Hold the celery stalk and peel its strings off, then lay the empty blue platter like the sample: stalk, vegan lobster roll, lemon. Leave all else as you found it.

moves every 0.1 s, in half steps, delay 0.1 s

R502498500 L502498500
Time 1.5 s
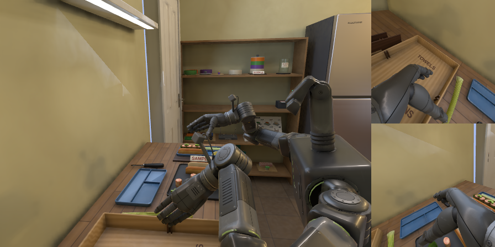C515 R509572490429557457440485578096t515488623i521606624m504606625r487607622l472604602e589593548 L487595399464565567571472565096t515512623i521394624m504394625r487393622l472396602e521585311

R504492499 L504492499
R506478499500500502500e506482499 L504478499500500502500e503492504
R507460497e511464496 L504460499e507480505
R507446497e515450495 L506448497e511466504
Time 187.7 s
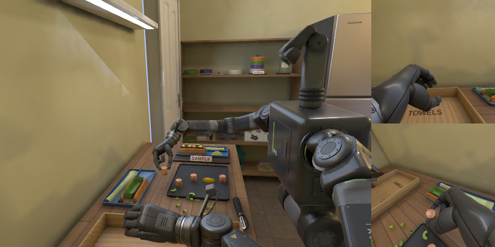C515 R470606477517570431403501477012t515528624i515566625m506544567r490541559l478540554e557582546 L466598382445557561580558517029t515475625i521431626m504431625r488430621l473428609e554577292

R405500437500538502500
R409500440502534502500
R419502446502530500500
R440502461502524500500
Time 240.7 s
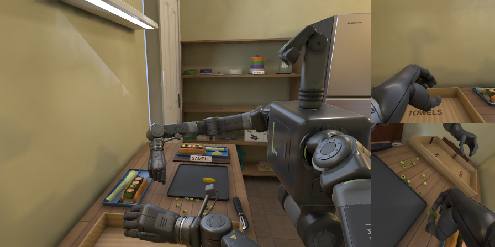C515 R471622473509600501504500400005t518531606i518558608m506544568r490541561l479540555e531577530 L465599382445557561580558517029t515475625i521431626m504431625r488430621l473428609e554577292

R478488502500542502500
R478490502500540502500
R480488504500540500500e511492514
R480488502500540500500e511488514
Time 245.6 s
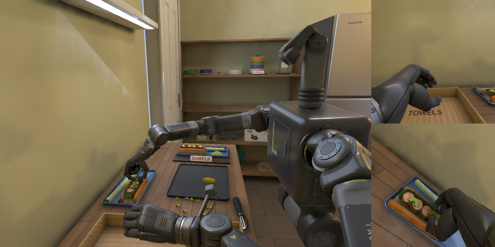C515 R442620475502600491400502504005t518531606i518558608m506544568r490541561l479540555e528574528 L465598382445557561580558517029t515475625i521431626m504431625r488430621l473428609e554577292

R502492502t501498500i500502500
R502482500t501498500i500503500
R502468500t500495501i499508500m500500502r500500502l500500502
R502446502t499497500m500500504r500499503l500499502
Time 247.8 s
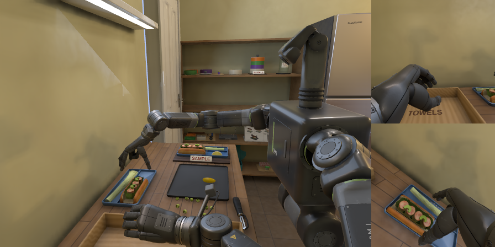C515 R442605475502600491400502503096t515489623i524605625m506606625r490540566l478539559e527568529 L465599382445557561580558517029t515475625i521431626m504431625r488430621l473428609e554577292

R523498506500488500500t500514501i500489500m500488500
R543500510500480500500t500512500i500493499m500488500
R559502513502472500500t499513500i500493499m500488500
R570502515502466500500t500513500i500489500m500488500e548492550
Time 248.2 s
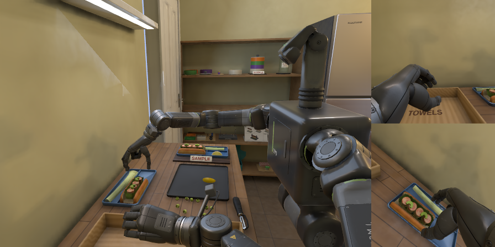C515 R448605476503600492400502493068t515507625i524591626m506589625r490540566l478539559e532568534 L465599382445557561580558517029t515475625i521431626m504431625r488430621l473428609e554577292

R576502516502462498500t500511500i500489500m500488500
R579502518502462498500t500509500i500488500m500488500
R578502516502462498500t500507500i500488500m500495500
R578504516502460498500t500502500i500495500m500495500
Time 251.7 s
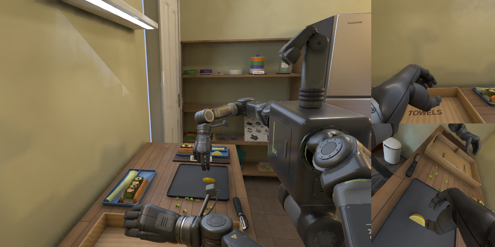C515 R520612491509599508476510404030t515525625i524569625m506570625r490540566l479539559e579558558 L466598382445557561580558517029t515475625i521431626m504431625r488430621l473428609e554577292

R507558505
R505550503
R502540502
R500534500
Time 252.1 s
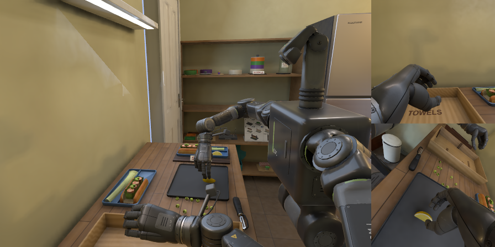C515 R521623492509599508475510404030t515525625i524569625m506570625r490540566l479539559e580559558 L466598382445557561580558517029t515475625i521431626m504431625r488430621l473428609e554577292

R500528500
R500522500
R500512500
R500504500
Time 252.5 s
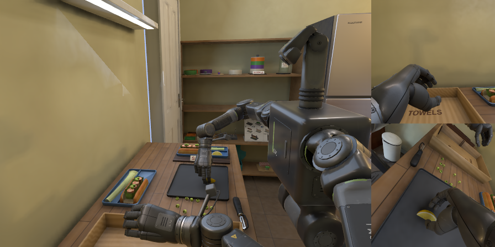C515 R521629492509599508475510404030t515525625i524569625m506569625r490540566l479539559e579561557 L466598382445557561580558517029t515475625i521431626m504431625r488430621l473428609e554577292

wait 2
R500502500
R500504500
R500508500
R500498500
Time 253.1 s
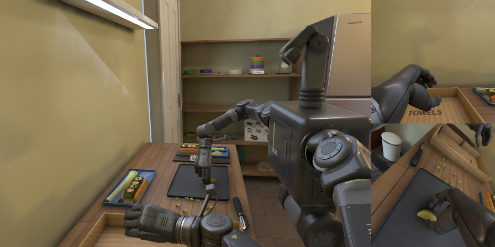C515 R521629491509599508475510404029t515525625i523569625m506568625r490540566l479539559e579561557 L466598382445557561580558517029t515475625i521431626m504431625r488430621l473428609e554577292

R500498502
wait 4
R500502500
R500506500502500500500
Rm500501501
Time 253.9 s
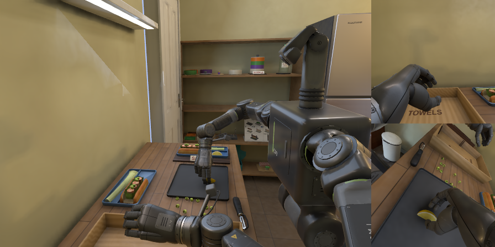C515 R521629492509599508475510404029t515525625i523569625m506569625r490540566l479539559e579561557 L466598382445557561580558517029t515475625i521431626m504431625r488430621l473428609e554577292

hold
hold
Rt500506500i500496500m500496501
hold
Rt500505500i500495500m500496501
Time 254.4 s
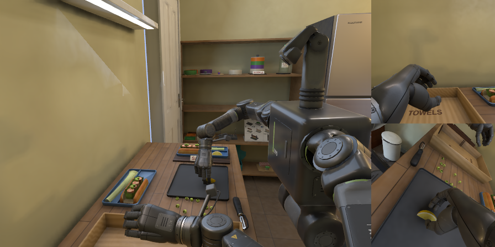C515 R521629491509599509475510404024t515527625i523567625m506566625r490540566l479539559e579561557 L466598382445557561580558517029t515475625i521431626m504431625r488430621l473428609e554577292

Rt500505500i500496500m500496501
Rt500505500i500496500m500496501
Rt500505500i500495500m500496500
Rt500500499i500495500m500501500
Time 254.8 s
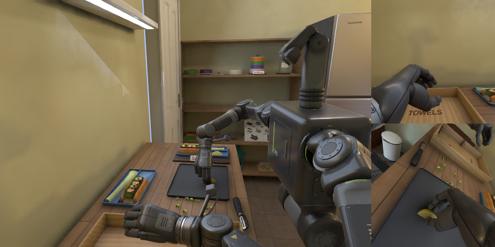C515 R521629491509599509475511404014t515532625i523562625m506561625r490540566l479539559e579561557 L466598382445557561580558517029t515475625i521431626m504431625r488430621l473428609e554577292

Rt500502499i500499500m501500500
Rt500507498i500499499m500498499l500500499
Rt501509498r500500497l500500497
R500496502
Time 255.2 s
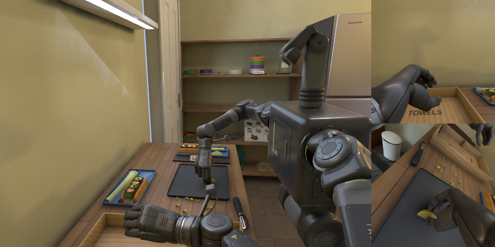C515 R521629492509599509475511404012t515532625i524560625m507560625r490540566l479539559e579561557 L466598382445557561580558517029t515475625i521431626m504431625r488430621l473428609e554577292

R500486502i499498500r500500497l500500497
R496472501500502500500m500497499r500500497
R488464500500506500500t500506499i499496499l500501498
R476466503500512500500
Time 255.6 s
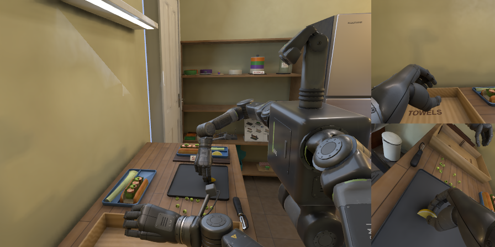C515 R521627492509599509474511404011t515534624i523561626m506561625r490540562l479539555e580561558 L466598382445557561580558517029t515475625i521431626m504431625r488430621l473428609e554577292

R458474506500522498500r499501499l500501499
R443484509500530498500
R429490511500538500500
R423494513500540502500t501506498i500498499r500501499
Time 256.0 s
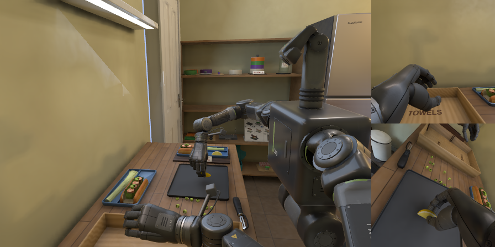C515 R512622493511599507459511409011t515534625i523560625m506561625r490541560l478541554e576562557 L466598382445557561580558517029t515475625i521431626m504431625r488430621l473428609e554577292

R423494513500542502500
R423494513500542500500
R423494513502542500500
R423494513502542500500
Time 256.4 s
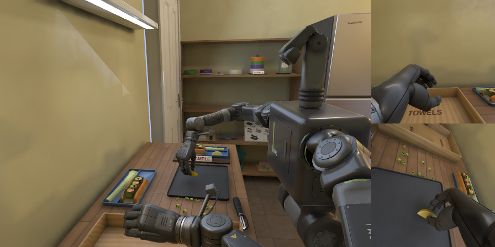C515 R497621496513599503435511425011t515534624i524561625m507561625r490541559l478541554e569566555 L466598382445557561580558517029t515475625i521431626m504431625r488430621l473428609e554577292

R425492512500542502500
R423492513500542502500
R425494512500540502500e456508482
R423494513502542502500e454506480
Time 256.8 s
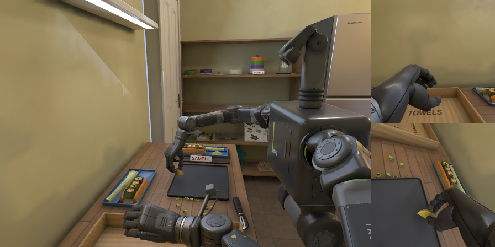C515 R481620499514599500416511447011t515534624i524561625m507561625r490541559l478541554e560568552 L466598382445557561580558517029t515475625i521431626m504431625r488430621l473428609e554577292

R425494512502542502500
R425494512502542500500
R425492512500542500500
R423492513500542502500
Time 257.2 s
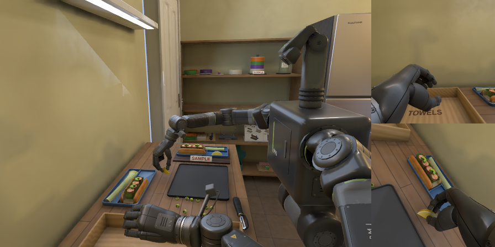C515 R468619501513599497406512469011t515534624i524561625m507561625r490541559l478541554e553570548 L465599382445557561580558517029t515475625i521431626m504431625r488430621l473428609e554577292

R423492513502542502500
R429494511502540502500
R433494511502536502500
R447494510500530502500
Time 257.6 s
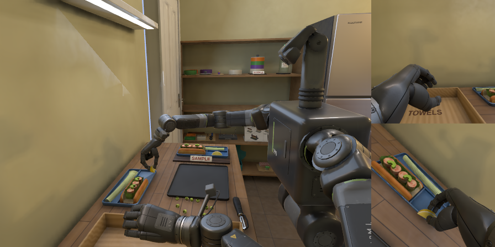C515 R453618504512599494401512497011t515534624i524561625m507561625r490541559l478541554e542571542 L465599382445557561580558517029t515475625i521431626m504431625r488430621l473428609e554577292

R463494507500522502500
R480496504500512502500
hold
hold
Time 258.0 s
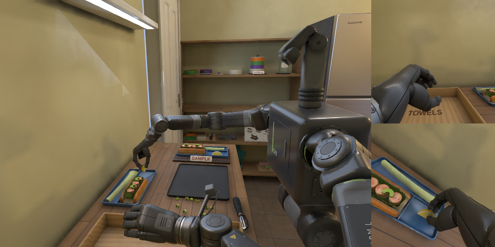C515 R444617505510599492402511513011t515534624i524561625m507561625r490541559l478541554e536572537 L465599382445557561580558517029t515475625i521431626m504431625r488430621l473428609e554577292

R502498502500500500500
hold
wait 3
R504496499
hold
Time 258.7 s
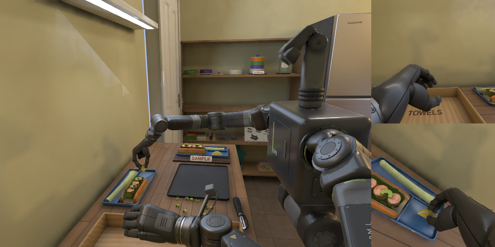C515 R444617505510599492402511513011t515534624i524561625m507561625r490541559l478541554e536572537 L465599382445557561580558517029t515475625i521431626m504431625r488430621l473428609e554577292

hold
hold
R504508499
R506520499e502502502
R508534499e502506502
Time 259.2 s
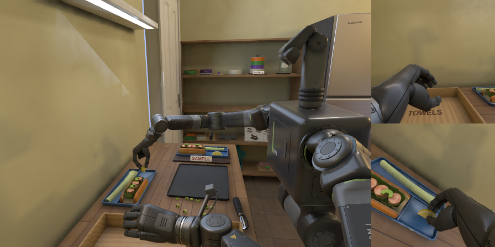C515 R444618505510599492402511513011t515534624i524561625m507561625r490541559l478541554e536572537 L465599382445557561580558517029t515475625i521431626m504431625r488430621l473428609e554577292

R506538497
R506536497
R502526500
R502514502
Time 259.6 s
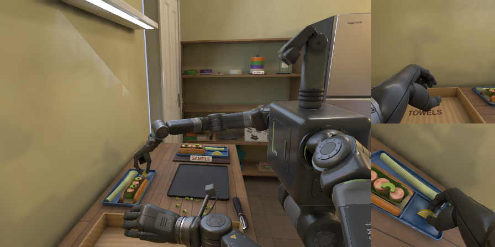C515 R445625505510599492402511513011t515534624i524561625m507561625r490541559l478541554e537574537 L465599382445557561580558517029t515475625i521431626m504431625r488430621l473428609e554577292

hold
R502498500
hold
hold
Rt501503499i500498499m500498499
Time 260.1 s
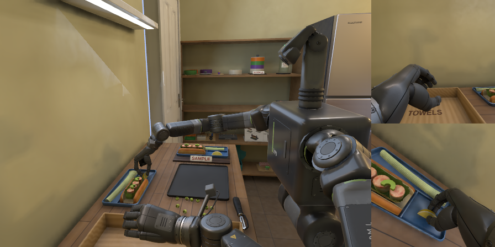C515 R445627505510599492402511513011t515534624i524561625m507561625r490541559l478541554e537575537 L465599382445557561580558517029t515475625i521431626m504431625r488430621l473428609e554577292

R500494500t500501500i500499500m500499500
Rt500499500i500501500m500501500
R502490500t500499500i500502500m500502500
R502484500t500498500i500503500m500503500
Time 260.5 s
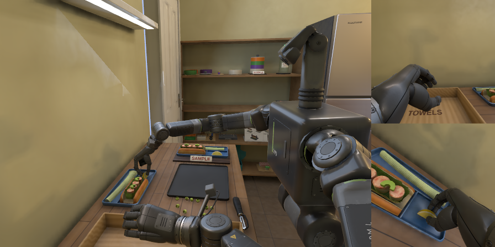C515 R445627505510599492402511513013t515533625i524561625m507561625r490541559l478541554e537575537 L465599382445557561580558517029t515475625i521431626m504431625r488430621l473428609e554577292

R502470500t500494500i500505500m500505500r500500502l500500501
R502450500i500503500r500498503l501498503
R502430500i500502500r500498503l501499504
R502416500r500499503l501499504
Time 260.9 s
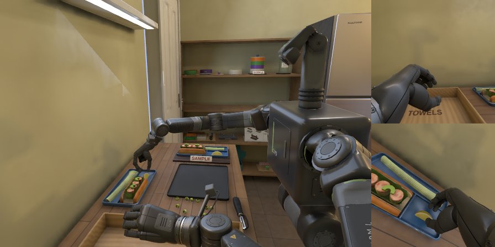C515 R445620505510599492402511513023t515528625i524566625m507566625r490540562l479539556e537573537 L465599382445557561580558517029t515475625i521431626m504431625r488430621l473428609e554577292

R502408500l500500502
R502406500r500500502l500500502
R502410500l500500501e490460500
R502432500r500501502
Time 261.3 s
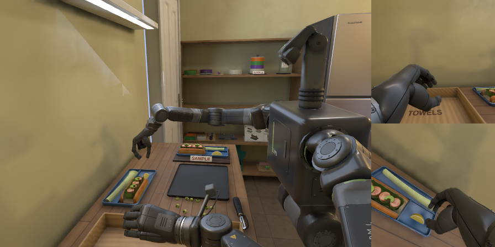C515 R445600505510599492402511513024t515527625i524566625m507567625r490539565l479539559e535565538 L465599382445557561580558517029t515475625i521431626m504431625r488430621l473428609e554577292

R502454500
R502478500
hold
hold
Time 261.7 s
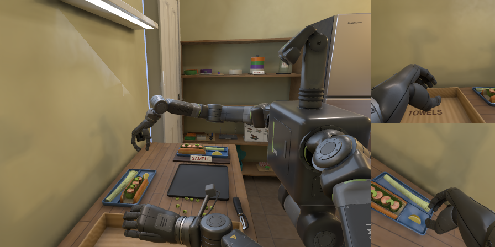C515 R445595505510599492402511513024t515527625i524566625m507567625r490540566l479539560e534562537 L465599382445557561580558517029t515475625i521431626m504431625r488430621l473428609e554577292

hold
Rt500496501i500506502m500502501r500500501
Rt499484502i499517503m499512503r500498512l501498505
Rt499471501i498531501m499524503r498508537l501500525
Rt500469498i497530497m498527501r497539552l497524545
Rt501477496i498520496m498526498r495564539l492559537
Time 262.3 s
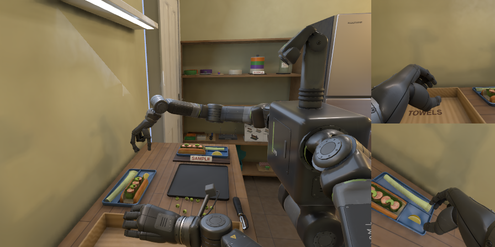C515 R445595505510599492402511513069t514504627i523592628m506585628r490542595l480537578e534562537 L465599382445557561580558517029t515475625i521431626m504431625r488430621l473428609e554577292

Rm499517497r498548517l492561514
Rr501523501l497536497
Rr502512498l500512496
B500499501
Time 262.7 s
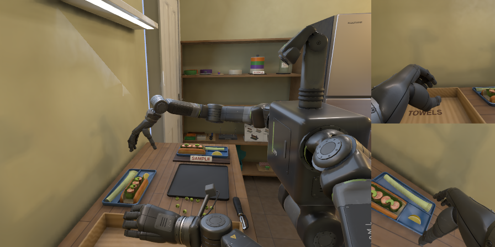C515 R445595505510599492402511513096t515488623i521604625m504606626r487599623l472600604e534562537 L465599382445557561580558517029t515475625i521431626m504431625r488430621l473428609e554577292

Rl500503498 B496495508
Rl500503498 B490486522
B483475538
B477466552
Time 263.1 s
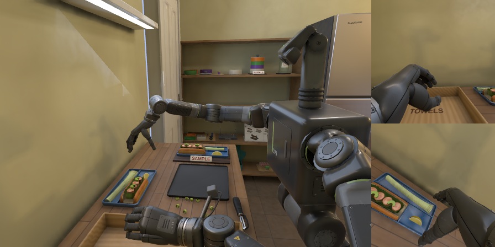C515 R444595501511599493401511509096t515488623i521604625m504606625r488607622l473602604e532562540 L469599379443557559579557521029t515475625i521431626m504431625r488430621l473428609e566577295

B472459562
B470454568
B470453570
B470453570
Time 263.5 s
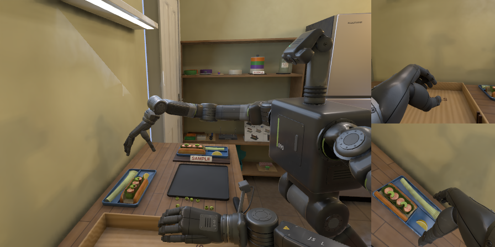C515 R445594492512599495401511490096t515488623i521604625m504606625r488607622l473602604e522562544 L493598377433557547573558535029t515475625i521431626m504431625r488430621l473428609e604577312

B473458564
B476464555
B481472543
B488482528
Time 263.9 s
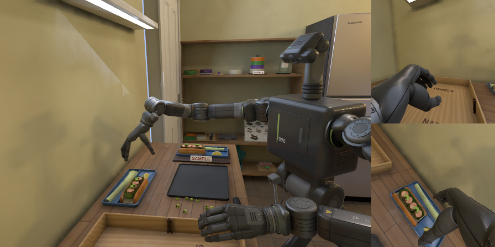C515 R446595481512599497405511472096t515488623i521604625m504606625r488607622l473602604e513562547 L514598377425557533566558548029t515475625i521431626m504431625r488430621l473428609e633577332

B494492513
hold
hold
hold
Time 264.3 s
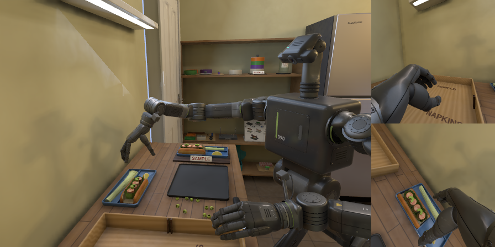C515 R446595479513599497406511469096t515488623i521604625m504606625r488607622l473602604e512562547 L518598377424557531564558550029t515475625i521431626m504431625r488430621l473428609e637577335

hold
hold
hold
hold
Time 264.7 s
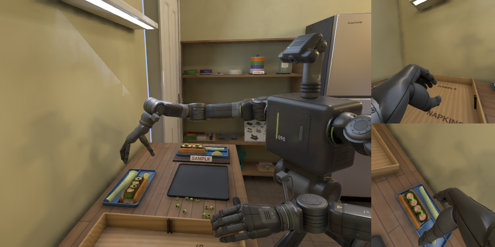C515 R446595479513599498406511469096t515488623i521604625m504606625r488607622l473602604e512562547 L518598377424557531564558550029t515475625i521431626m504431625r488430621l473428609e637577334

hold
R507498497500496500500t500502501i500498501m500498500r500498500l500497502
R515500495500490500500t500508502i500492501m500492500r500492500l500493504
R527502493498478500500t500512501i500488500m500488500r500489500l500490505
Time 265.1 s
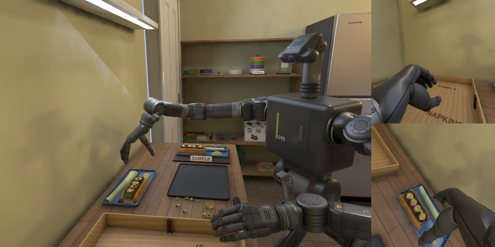C515 R446595478513599498406511468096t515488623i521604625m504606625r488606622l473601604e512562547 L518599377424557531564558550029t515475625i521431626m504431625r488430621l473428609e637577334

R539504489498470500500t500513501i500489500m500488500r500489500l500490504
R548506485498462500500i500490500m500488500r500489500l500489502
R552506482498460500500i500488500m500488500r500489500l500488501
R553506480496458501500t500503498i500489500m500488500r500489500l500494500
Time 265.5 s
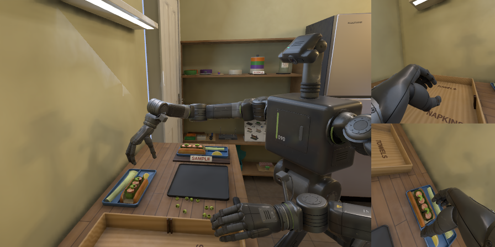C515 R453596476513599499413511451072t515503626i521589626m504591625r488592622l473587610e513564550 L518599377424557531564558550029t515475625i521431626m504431625r488430621l473428609e637577334

R553506480496458501500t500508499i500495500m500490500r500489500l500497499
R554506482496458501500t500510500i500495500m500495500r500495500
R554508482498458500500t500501500i500499500m500499500r500496500l500499500
R554508482498458500500t500504500i500495500m500498500
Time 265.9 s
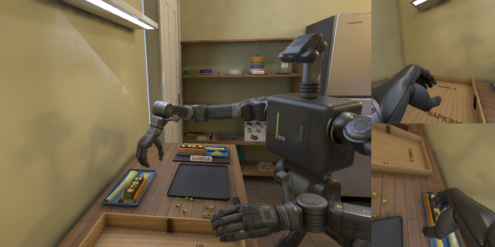C515 R463597472512599501431509428053t515511624i521579626m504578625r488579622l473579609e515566553 L518599377424557531564558550029t515475625i521431626m504431625r488430621l473428609e637577334

R553508480498458500500t500502500i500499500
R553506480498458498500t500505500
R553506480498458498500t500502500i500500499
R554506482496458501500t500506499i500497499m500499499e500504498
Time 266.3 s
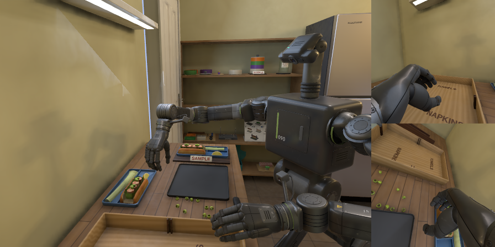C515 R475599467511599503457508410047t516514625i521576626m505576625r488577622l473579609e516568553 L518599377424557531564558550029t515475625i521431626m504431625r488430621l473428609e637577334

R554508482496458501500t500501500i500499500m499500500e499504496
R552506482498458500500t499501500i500501500
R553506480498458498500
R553506480498458500500i500501500
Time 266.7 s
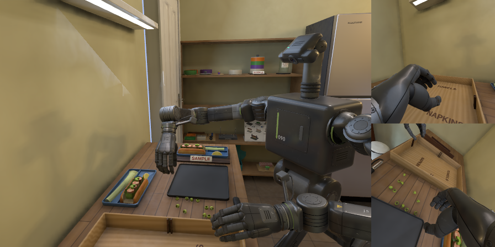C515 R485601463509599504485506401044t515517624i521575625m504576625r488577622l473579609e516570552 L518598377424557531564558550029t515475625i521431626m504431625r488430621l473428609e637577335

R554508482498458500500
R554508482498458500500
R554508482496458499500
R552506482496458501500
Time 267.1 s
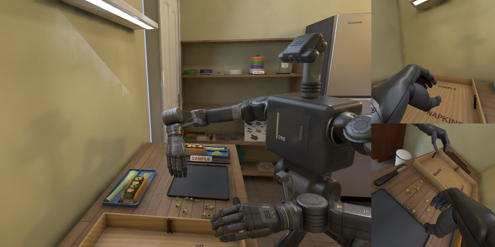C515 R495603459508600506514504401044t515517624i521576625m504576625r488577622l473579609e515572549 L518599377424557531564558550029t515475625i521431626m504431625r488430621l473428609e637577335

R553506480498458500500
R555508479498458500500
R554508482498458500500
R554508482498458498500
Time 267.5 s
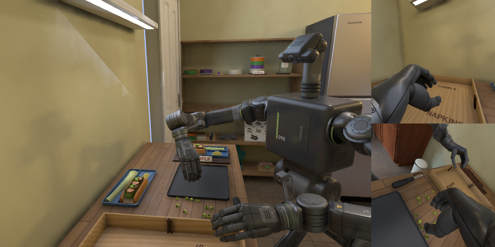C515 R505605455506600505542503409044t515517624i521576625m504576625r488577622l473579609e513575543 L518599377424557531564558550029t515475625i521431626m504431625r488430621l473428609e637577335

R554506482498456500500e489506465
R554506482498458500500e489502465
R552506482498458500500
R554508482498458498500
